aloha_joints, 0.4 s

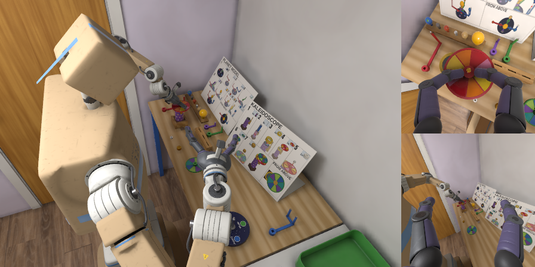R joints 27 62 -4 143 -39 11 -165, 325 -124 532, 33 94 -7, 92 -34 -21, 126, tips 0 -74 146, 0 74 147. L joints 76 73 -108 115 -42 -49 -126, 402 479 169, 53 28 -80, 46 -89 -1, 16, tips 0 19 130, 0 -14 131. Torso joints 616. Base. Camera 85 -648 1098, 26 67 -70, 94 -34 2
[1.334, 1.274, -1.878, 2.007, -0.731, -0.855, -2.196, 0.13, 0.000, 0.019, 0.130, 0.000, -0.014, 0.131, 0.469, 1.074, -0.061, 2.497, -0.679, 0.199, -2.886, 1.00, 0.000, -0.074, 0.146, 0.000, 0.074, 0.147, 0.616, 0.000, 0.000, 0.000]

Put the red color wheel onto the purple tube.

[1.326, 1.276, -1.881, 2.003, -0.708, -0.856, -2.212, 0.02, 0.000, 0.018, 0.129, 0.000, -0.012, 0.130, 0.468, 1.074, -0.061, 2.497, -0.678, 0.199, -2.887, 1.00, 0.000, -0.074, 0.146, 0.000, 0.074, 0.147, 0.616, 0.000, 0.000, 0.000]
